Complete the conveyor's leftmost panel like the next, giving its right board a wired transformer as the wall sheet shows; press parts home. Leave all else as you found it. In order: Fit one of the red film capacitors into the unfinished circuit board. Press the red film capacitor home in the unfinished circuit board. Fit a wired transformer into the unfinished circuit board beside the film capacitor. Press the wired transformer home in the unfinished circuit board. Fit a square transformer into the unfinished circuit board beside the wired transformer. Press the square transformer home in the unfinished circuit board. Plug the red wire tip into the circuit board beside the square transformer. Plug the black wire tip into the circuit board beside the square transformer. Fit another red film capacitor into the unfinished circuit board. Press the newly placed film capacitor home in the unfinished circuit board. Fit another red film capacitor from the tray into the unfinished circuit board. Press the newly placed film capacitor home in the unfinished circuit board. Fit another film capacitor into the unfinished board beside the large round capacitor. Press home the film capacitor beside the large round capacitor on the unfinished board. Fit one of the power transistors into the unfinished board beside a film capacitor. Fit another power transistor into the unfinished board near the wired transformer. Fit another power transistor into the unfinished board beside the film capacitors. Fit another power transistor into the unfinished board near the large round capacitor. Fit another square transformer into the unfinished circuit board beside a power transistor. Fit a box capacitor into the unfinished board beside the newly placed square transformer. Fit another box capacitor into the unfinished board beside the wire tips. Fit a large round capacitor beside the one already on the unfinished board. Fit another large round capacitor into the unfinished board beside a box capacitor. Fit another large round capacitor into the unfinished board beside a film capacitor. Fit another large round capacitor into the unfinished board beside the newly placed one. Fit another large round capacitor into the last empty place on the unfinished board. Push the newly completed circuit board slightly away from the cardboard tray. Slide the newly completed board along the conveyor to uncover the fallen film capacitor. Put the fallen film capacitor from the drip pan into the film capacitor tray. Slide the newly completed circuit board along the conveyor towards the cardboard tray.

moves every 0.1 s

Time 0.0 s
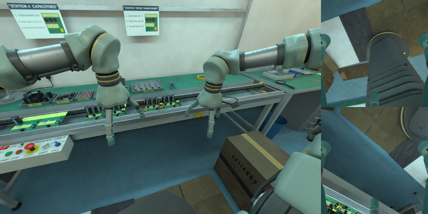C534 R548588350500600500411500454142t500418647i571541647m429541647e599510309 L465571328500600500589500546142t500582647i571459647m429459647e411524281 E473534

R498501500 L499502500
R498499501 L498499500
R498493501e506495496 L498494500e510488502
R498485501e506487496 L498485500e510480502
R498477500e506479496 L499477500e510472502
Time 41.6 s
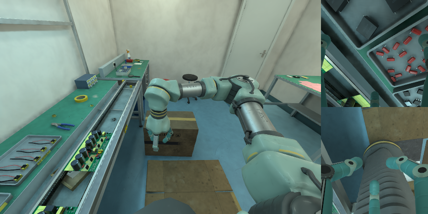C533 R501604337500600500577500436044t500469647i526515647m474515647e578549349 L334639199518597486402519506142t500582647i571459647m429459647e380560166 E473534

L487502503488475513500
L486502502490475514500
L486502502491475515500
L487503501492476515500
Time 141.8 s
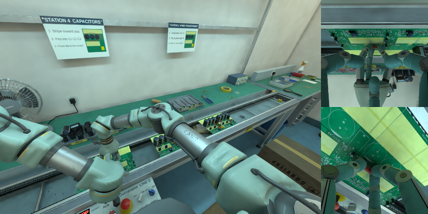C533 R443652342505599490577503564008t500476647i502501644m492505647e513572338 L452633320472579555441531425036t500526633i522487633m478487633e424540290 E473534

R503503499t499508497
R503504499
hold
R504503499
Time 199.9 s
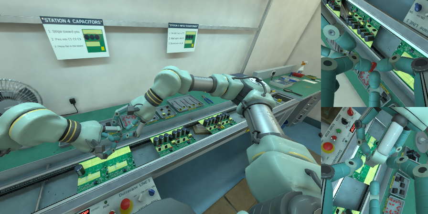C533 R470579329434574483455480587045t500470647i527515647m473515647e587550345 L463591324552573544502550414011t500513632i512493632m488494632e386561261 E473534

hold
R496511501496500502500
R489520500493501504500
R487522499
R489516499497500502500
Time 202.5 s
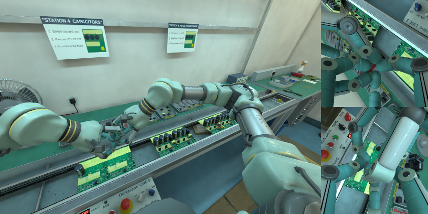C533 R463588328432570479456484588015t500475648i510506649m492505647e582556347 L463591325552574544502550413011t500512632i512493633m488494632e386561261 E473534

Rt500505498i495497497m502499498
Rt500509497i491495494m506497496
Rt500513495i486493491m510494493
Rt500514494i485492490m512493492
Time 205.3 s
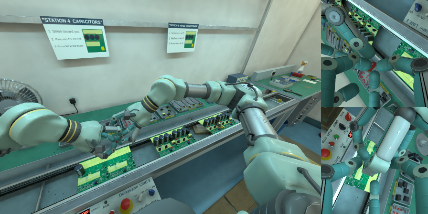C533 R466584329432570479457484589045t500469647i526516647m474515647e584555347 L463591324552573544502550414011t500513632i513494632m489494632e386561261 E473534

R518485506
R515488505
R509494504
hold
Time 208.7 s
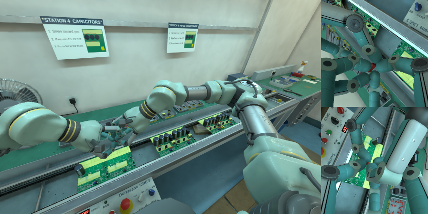C533 R464588328430571490464477590020t500476647i513507647m488507647e583553347 L462591325552573544502550414010t500512631i512492632m488494632e386561261 E473534

Ri495497499m505497499
Ri494497499m505497499 Lt500499500
Ri494497499m505497499
Ri496498499m504498500
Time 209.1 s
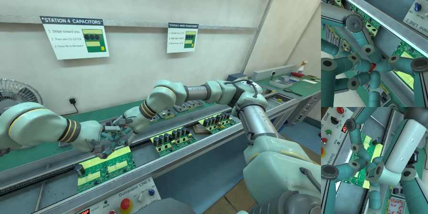C533 R464588328430571491464477590014t500475647i511506648m493504646e583553347 L462591325552574544502550413010t500512631i512492632m488494632e386561261 E473534

Ri498499499m504498500
Rt500506498i493496496m503498498
Rt500510496i488493493m507496495
Rt500513495i484491491m510494493
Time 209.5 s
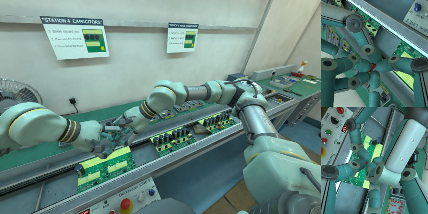C533 R464588328430571491464477590011t500475647i510506647m496502645e583553347 L462591325552574544502550413010t500512631i512492632m488494632e386561261 E473534

Ri485492491m509495493
Rm508495494
R503500500i490491493m509496494
Ri491490493
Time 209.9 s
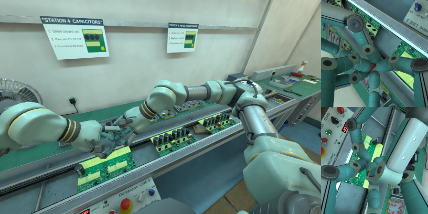C533 R464588327430571491464477591005t500478647i503506645m497500644e583553347 L463590324552573544502550414010t500512631i512493631m489493632e386561261 E473534

Rt500512495i496490496
Rt500510496i493492495
Li495502498
Rt500508497m506499497 Lt500499500
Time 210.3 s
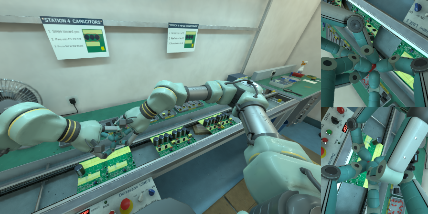C533 R464588327430571491464477591004t500480646i502506645m498498643e583553347 L463590324552573544502550414010t500512631i512493631m489493632e386561261 E473534

Rt500502498i503498498m497504500
Rt500494500i517506501m483512503 Li496501499
Rt500489501i524510502m475516504
Rt500489501i522509502m478515503
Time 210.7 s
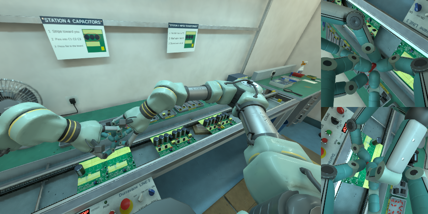C533 R464587327430571491465477591030t500473646i518512646m481509646e583553347 L463591324552573544502550414010t500513632i512493631m489493632e386561261 E473534

Rt500491501i514506501
Rt500497500i506502500m495504500
Rt500500501i502500500
R503500502t500502500
R504498503i499499500m501501500
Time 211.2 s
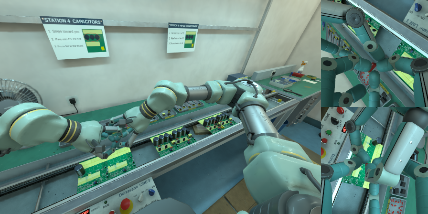C533 R464587327430571491465477591046t500469647i527516646m473515646e583552347 L463591324552573544502550414010t500513632i512493632m489493632e386561261 E473534

R507495505
R512491505
R516487504
R519485504
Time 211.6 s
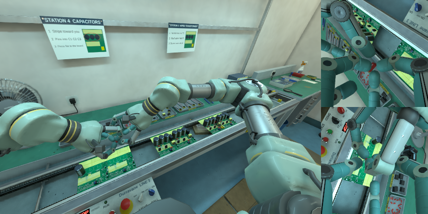C533 R466585328430571491465477591045t500469646i526515646m474516646e586551346 L463591324552573544502550414010t500513632i512493632m489493632e386561261 E473534

R517486503
R512492503
hold
hold
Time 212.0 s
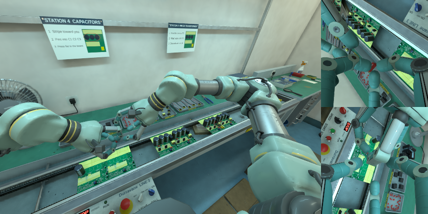C533 R471580329430571491465477591045t500469646i526515646m474516646e590550344 L463591325552573544502550414010t500513632i512493632m489493632e386561261 E473534

hold
hold
R494507500497501499500
R487513499494502498500
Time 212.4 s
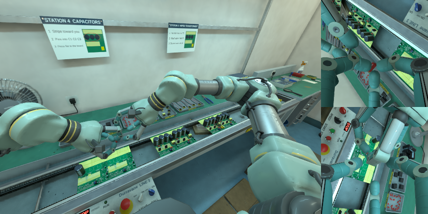C533 R470581329430571491465478591045t500469646i526515646m474516646e589550344 L463591325552573544502550414010t500513632i512493632m489493632e386561261 E473534

R484516499
R487514500
R492510500
R496508500
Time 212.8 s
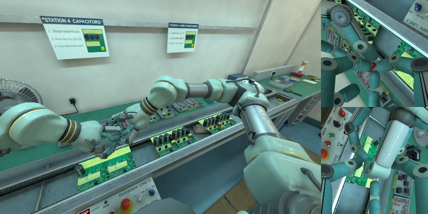C533 R465586328431572488466482592045t500469646i526515646m474516646e583552347 L463591324552573544502550414010t500513632i512493632m489493632e386561261 E473534

R499505500
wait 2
R502501502
hold
Rt500504500i497498500m503498500
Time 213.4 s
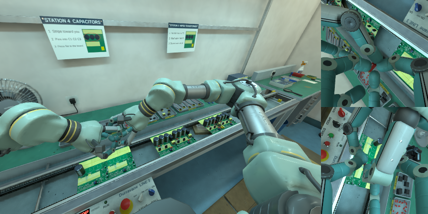C533 R464587327431572489466482592045t500469646i526515646m474516646e582552347 L463591324552573544502550414010t500513632i512493632m489493632e386561261 E473534

Rt500505500i496498500
Rm503498500
Rt500505500i496498500m503498500 Li496501499m505501496
Rt500500499i496498500m503498500
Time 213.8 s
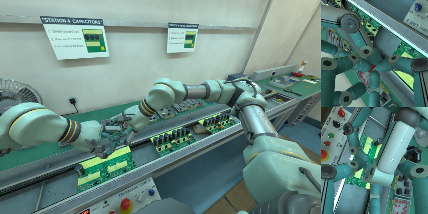C533 R464587327431572488466482592037t500473647i522513646m477514646e582552347 L463591325552573544502550414010t500512632i512493632m489493632e386561261 E473534

Rt500500499i496498500m503498500
Rt500499499i496498500m503498500
Rt500499500i496498500m503498500 Lt500499499
R502501502i496498500m503498500
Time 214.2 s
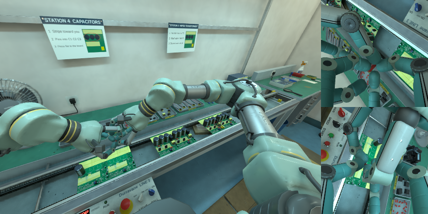C533 R464587328431572489466482592032t500472646i518511646m480511646e582552347 L463591324552573544502550414011t500512632i512493632m488493632e386561261 E473534

Ri496498500m504498500
Rt500499500i496497500m504498500
Ri496497500m504498500 Lt500498498i495502498m506502496
Ri496497500m504498500
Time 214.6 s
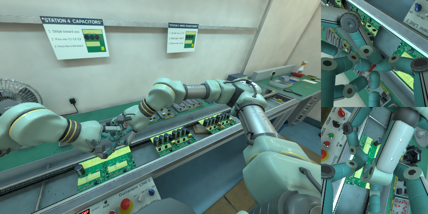C533 R464587328431572489466482592026t500471646i514508647m484509646e582552347 L463591324552573544502550414011t500512632i512493632m489493632e386561261 E473534

Ri496498500m504498500
Ri496498500m504498500
Ri496498500m504497500
Ri496497500m504497500
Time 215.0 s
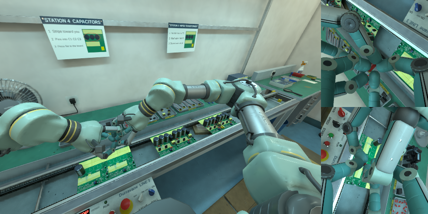C533 R464587328431572489466482592019t500471646i509506647m489507646e582552347 L463591324552573544502550414011t500512631i512493632m489493632e386561261 E473534

Ri496497500m504497500
Ri495497500m504498500
Rm504498500
Rm505498500
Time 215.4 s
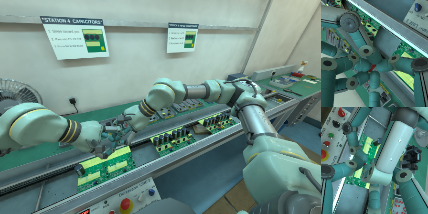C533 R464587328431572489466482592014t500471646i506503648m492504647e582552347 L463591324552573544502550414011t500512631i512493632m488494632e386561261 E473534

Rt500502500i495498497m503498498 Lt500499499i494503497
Rt500505498i491495494m507496495
Rt500504500i497499498m503498499
Rt500502499i494497497m505498498
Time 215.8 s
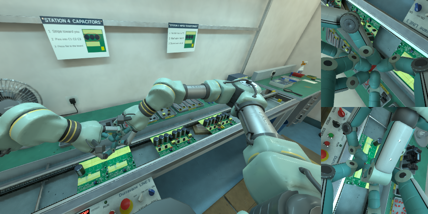C533 R464587328431572489466482592012t500472646i506503647m493503646e582552347 L463591324552573544502550414011t500513631i512493632m488494632e386561261 E473534

Rt500505498i490495494m510495495
Rt500509497i485492491m514493491
Rm514493491
Li495501497
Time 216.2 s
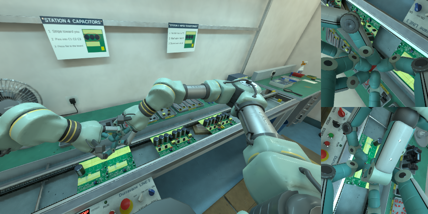C533 R464587328431572489466482592010t500473646i506502647m494502646e582552347 L463591325552573544502550414011t500513632i512493632m488494632e386561261 E473534

Rt500507498i487494492m511494493
Rt500505499i489495494m510496495
hold
Rt500505498
hold
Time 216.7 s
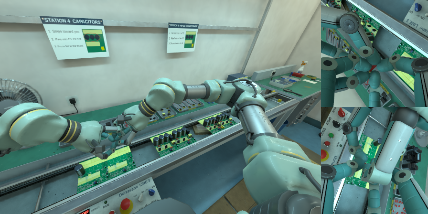C533 R464587328431572488466482592010t500473646i506502647m494502647e582552347 L463591324552573544502550414011t500513632i512493632m488494632e386561261 E473534

hold
hold
R502502501
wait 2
Rt500506498i488494493m510495494 Lt500499500i497501499m503500499
Rt500507498i487494492m512494493 Lt500499500i499500500m501500500
Rt500508497i486493491m513494492 Lt500502500i501499500m499499500
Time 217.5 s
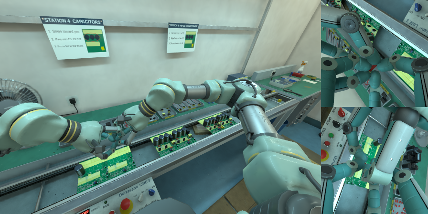C533 R464587328431572489466482592010t500473646i506502647m494502647e582553347 L463591324552573544502550414011t500513632i513493633m488494632e386561261 E473534

Rt500506498i488494492m511495493 Lt500503500i503498500m497498500
Rt500505498i489495493m510495494 Lt500505500i504498500m496497500
Rt500501500i491498496m508498496 Lt500505500i505497500m495497500
R502501502t500500501m507499497 Li505497500m496497500
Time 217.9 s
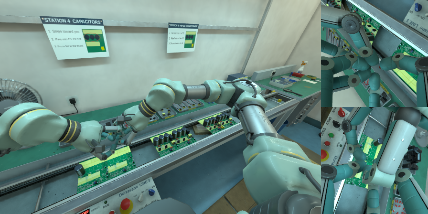C533 R464587327431572488466482592007t500477645i506500646m494500646e582553347 L463591325552573544502550414021t500519632i516491632m484491632e386561261 E473534

Rt500500502i498503500m502502501 Li505497500
Rt500501502 Lt500501500i504497500
Rt500503501i498502500 Li500499500
Rt500505500 Li499500501m500500501
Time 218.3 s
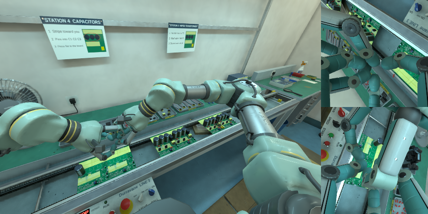C533 R464587328431572489466482592008t500478647i507502648m493502648e582553347 L463591325552573544502550414026t500520632i520488632m482490632e386561261 E473534

R503500500t500505500 L503500499500500500500
Rt500505500 Li499501500
Rt500505500 Li499501500
Rt500506500
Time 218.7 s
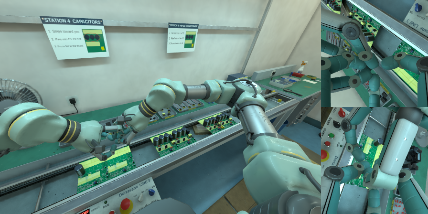C533 R464587327431572489466482592004t500483647i507502648m493502648e582552347 L463590324552573544502551414026t500521632i518489633m482490633e386561261 E473534

Rt500506500
Rt500506500 Li500502500
Rt500507499
Ri499501499m501501499 Lt500501500i501503499m499499499
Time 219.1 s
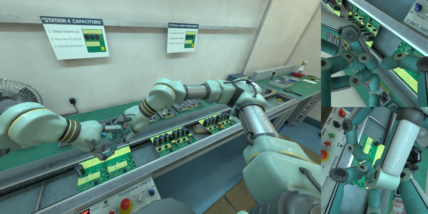C533 R464587327431572488466482592002t500487648i507502648m493502648e582552347 L463590324552573544503551414025t500521632i517488633m482490633e386561261 E473534

R505497503t500497498i508506499m492506499 L500498497t500509500i509498499m492495499
R511491504t500489498i512509499m488508499 L495491493t500511503i513497504m490494504
R516488506498502499500t500496498i506505499m494504499 L490486490498498500500t500508500i511498499m493496500
R517490507495505497500t500490498i510506500m490506500 L487487491495494498500t500507504i515495506m490494507
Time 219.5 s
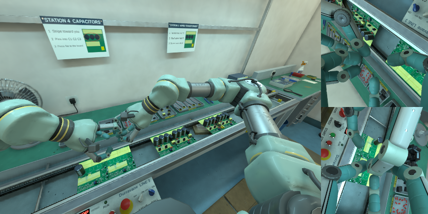C533 R467584328431572489467483593020t500480646i515508647m485508647e585551346 L461587322551574544503550413045t500530634i528485635m474485635e385559259 E473534

R515497510490511494500t500486499i513508500m486508500 L487495495489488496500t500511510i516491511m485491512
R511505514486516491500t500478500i520512500m480512500 L487504500483482494500t500520513i515490512m483490512
R508511516483520489500t500476501i524514500m476514500 L487510504479477493500i508493507
R506514516482521489500t500482501i519511500m481511500 L487513506478475493500t500510504
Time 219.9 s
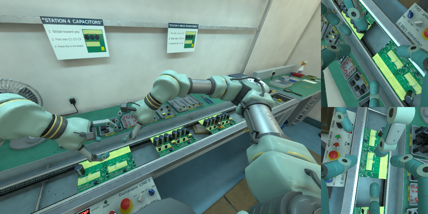C533 R471585333438577489487503599068t500457646i535521647m464520647e586550346 L454588322547579540529529409084t500549647i545475646m457475646e384557257 E473534

R506514515483522489500 L488513506478474493500
R507513515484522489500 L488513505479474494500
R507513515485523489500 L488513504479473494500
R507513515485523489500t500499500 L488513504480472495500
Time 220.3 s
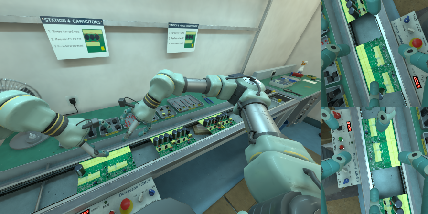C533 R473589337445583489513521597084t500450647i543525647m456525647e583550346 L449592323542584534556505417085t500550647i544474646m457475647e385557259 E473534

R506513515485523489500 L488513505481472496500
R506513516486524488500 L488513506481472497500
R506513516487525488500 L488513506482472497500
R506513515488525489500 L488513505482471497500
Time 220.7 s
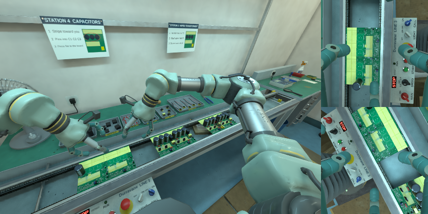C533 R475595343456589489550534580085t500450647i544525647m456525647e580549347 L443597324535590526584482449085t500550647i544474646m457475647e386556261 E473534

R507513515489525489500 L488513505483471498500
R507514515490525489500 L488513505483470499500
R506513515490525489500 L488513505484470500500
R506513515491526489500 L487513505484469500500
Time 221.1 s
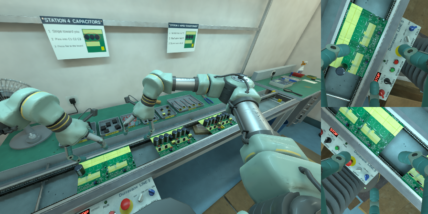C533 R477600348466593489577534554085t500450647i544525647m456525647e576549348 L438602326529594518596473489085t500550647i544474646m457475647e388556263 E473534

R506513515491526489500 L487514505485469501500
R506513515492527489500 L488513505486469501500
R507514515493527489500 L488513505487469502500
R506514514494527489500 L488513505487469503500
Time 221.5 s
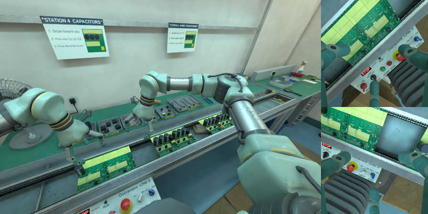C533 R479604354476597490594526521085t500450647i544525647m456525647e571548349 L432606327522597511592476532085t500550647i544474646m457475647e390556266 E473534

R506514514495527489500 L488513505487469503500
R506513515495527489500 L488513506488469504500
R506513515496527489500 L488513506489468504500
R506514515497528489500 L488513505489468505500
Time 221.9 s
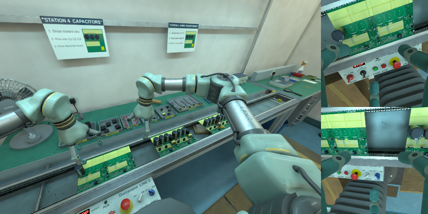C533 R481609359487599490598512485085t500450647i544525647m456525647e566548349 L427611329515599503571488569085t500550647i544474646m457475647e393557269 E473534

R506514514498528489500 L487513505490468506500
R507514514498528489500 L488513505490468507500
R505510511499521492500 L491510504493475506500
R504506506500512496500 L496506502496486503500
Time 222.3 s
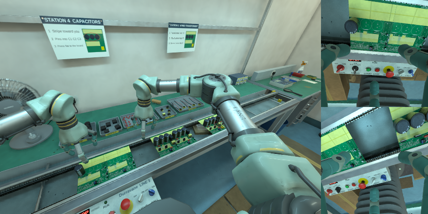C533 R483613363496600491589499455085t500450647i544525647m456525647e560549350 L422615330508600495542501591085t500550647i544474646m457475647e396557272 E473534

hold
R502501500500500500500
hold
hold
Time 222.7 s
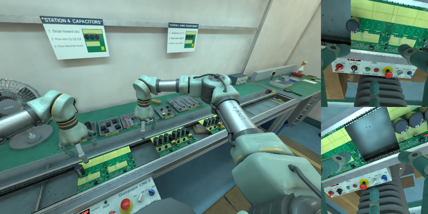C533 R483613364497600491589499454085t500450647i544525647m456525647e559549350 L422615330508600495540501591085t500550647i544474646m457475647e396557273 E473534

hold
hold
hold
R501501499
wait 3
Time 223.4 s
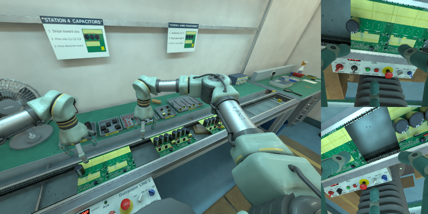C533 R483613363497600491589499454085t500450647i544525647m456525647e559549350 L422615330508600495540501591085t500550647i544474646m457475647e396557273 E473534

R503504503500505498500 L499503502499494501500
R503506505500509497500 L497505502497490503500e486508486
R503506505500509497500e464493498 L497505502497491503500
hold
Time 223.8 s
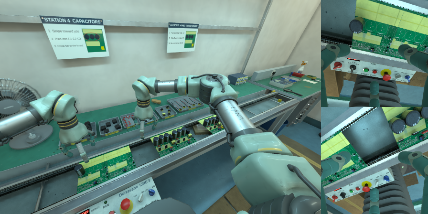C533 R483615365499600491584496446085t500450647i544525647m456525647e558549350 L421616330506600493532505595085t500550647i544474646m457475647e397558273 E473534

L501501501500498500500
hold
hold
R523503492500506499500t500496500i504502500m496502500 L503499506499489501500t500504500i503498500m496498500
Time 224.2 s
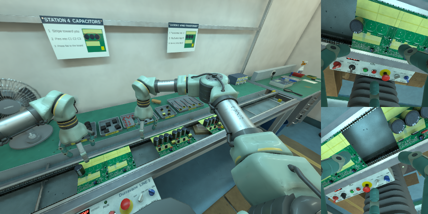C533 R483615365499600492584496445085t500450647i544525647m456525647e558548350 L421616330506600494530504595085t500551647i544474646m457475647e397558274 E473534

R543505485501513498500t500487500i511506500m489506500 L504497512499478502500t500513500i510494500m489494500
R559506480502518498500t500483500i515508500m485509500 L506496517499470503500t500517500i514492500m485492500
R560506480502519498500i512507500 L506496517499469504500m488493500
R559506479502519498500 L505496516499468503500i507496500
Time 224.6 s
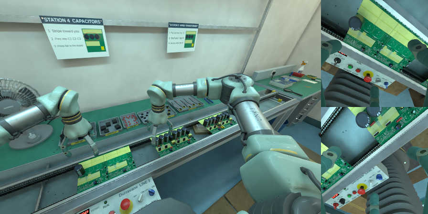C533 R503616357500600494570496428117t500433647i557533647m442533647e576549348 L422615336504600494493507600117t500567647i557467646m443467647e401558277 E473534

R558506480502519498500 L504496516499468503500
R557506480502519498500 L504496517499469503500
R558506480501519498500 L504497517499469503500
R558507480501519498500 L505496517499469503500
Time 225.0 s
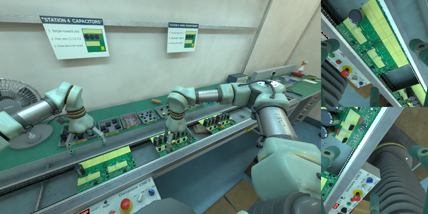C533 R524618350502600497550497413120t500432647i559534647m441534647e597551341 L423613342503600494454507589119t500568647i559466647m442466647e406558282 E473534

R559507480502519498500 L505496517500469503500
R558507480502519498500 L505496517500469503500
R558506480502519498500 L504496517500469503500
R557506480502519499500 L504496517500469503500
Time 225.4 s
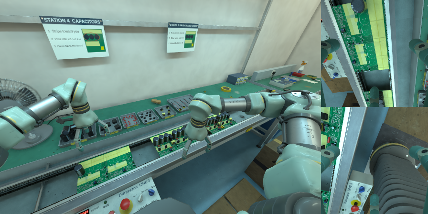C533 R545620342503600500527499404120t500432647i559534647m441534647e616554329 L424611348502600495423505563120t500568647i559466647m442466647e412557286 E473534

R557506480502519499500 L504496517500469503500
R557507480502519499500 L505496517500468503500e499505499
R556509481502518499500 L505496517500468503500
R546521485502515499500 L504497517500469503500
